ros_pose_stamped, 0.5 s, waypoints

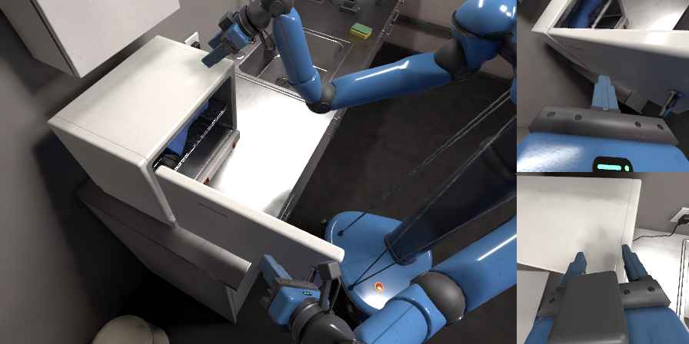R 704 -422 380, 67 -30 -68, -40 -92 0, 68. L 718 138 301, 21 -85 -49, -77 17 -62, 0. Camera 797 285 853, -18 -53 -83, -96 28 3
right_pose: {position: {x: 0.7037, y: -0.4220, z: 0.3800}, orientation: {x: 0.896, y: -0.186, z: 0.394, w: 0.084}}
right_gripper: {position: 0.0676}
left_pose: {position: {x: 0.7183, y: 0.1384, z: 0.3009}, orientation: {x: 0.422, y: -0.752, z: 0.489, w: 0.135}}
left_gripper: {position: 0.0000}

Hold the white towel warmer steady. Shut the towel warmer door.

right_pose: {position: {x: 0.7036, y: -0.4224, z: 0.3649}, orientation: {x: 0.896, y: -0.186, z: 0.394, w: 0.084}}
left_pose: {position: {x: 0.6990, y: 0.1236, z: 0.2988}, orientation: {x: 0.422, y: -0.752, z: 0.489, w: 0.135}}
